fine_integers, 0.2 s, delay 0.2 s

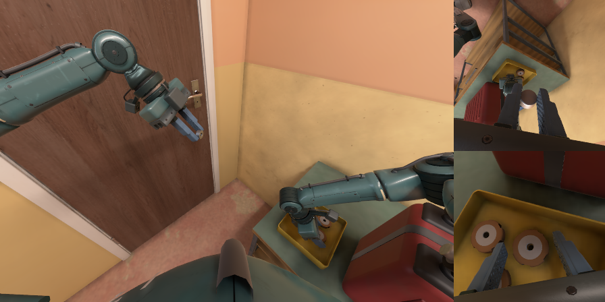R 339 -312 28, -14 -64 -75, -97 23 -1, 62. L 441 95 371, 8 -53 -84, 92 -29 27, 21. Base. Head 2 41. Camera 114 3 590, 76 3 -65, 3 -100 0
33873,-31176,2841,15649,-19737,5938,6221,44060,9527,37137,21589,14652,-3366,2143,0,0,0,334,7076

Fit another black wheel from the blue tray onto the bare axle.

35013,-29852,5837,15658,-19754,5932,6221,44076,9552,37137,21588,14651,-3364,40,-4,-1,0,334,7075
